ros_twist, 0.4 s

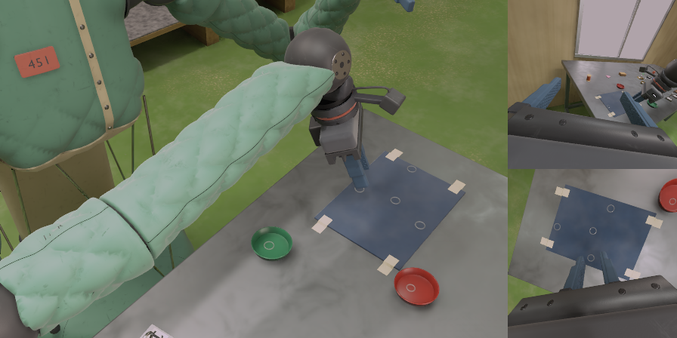R 642 242 868, 29 25 -93, 65 -76 0, 28. L 538 521 1023, 93 -35 -11, -35 -93 -2, 110. Camera 1034 -293 1501, -55 46 -70, 64 77 -1

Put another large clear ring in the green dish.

right_twist: {linear: {x: 0.001, y: 0.018, z: -0.040}, angular: {x: 0.00, y: 0.00, z: 0.00}}
right_gripper: {position: 0.028}
left_twist: {linear: {x: 0.000, y: -0.001, z: 0.000}, angular: {x: 0.00, y: 0.00, z: 0.00}}
left_gripper: {position: 0.110}
